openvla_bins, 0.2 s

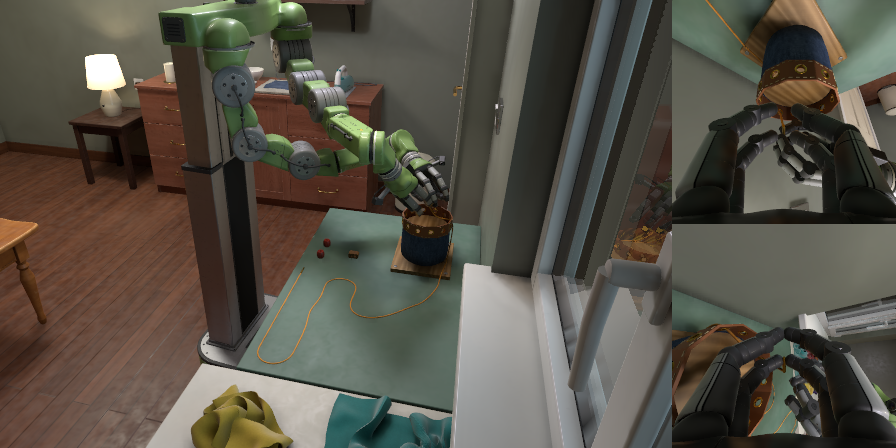R 289 -71 1412, 37 69 -62, -17 -60 -78, 0, tips 18 -6 146, 18 7 146, -18 8 146, -18 -9 146. L 226 -52 1382, 55 53 64, -48 -43 76, 14, tips 18 15 146, 18 -15 147, -18 -15 147, -18 15 146. Base. Camera 1638, 0 -87 -49

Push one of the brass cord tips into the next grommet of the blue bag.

128 128 128 128 128 128 0 128 128 128 128 128 128 128 128 128 128 128 128 132 132 133 132 134 125 29 128 128 128 128 128 128 128 128 128 128 128 128 128 128 128
